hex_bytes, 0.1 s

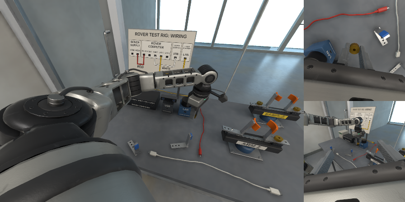R 397 179 -9, -48 7 87, 85 -20 49, 110. L 203 400 404, 0 100 -1, -70 -1 -71, 24. Base. Head 52 38. Camera 1329, 0 62 79, 100 0 0

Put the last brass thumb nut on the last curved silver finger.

80080080080080080000093F7A07C7805808745FF1800800800800800
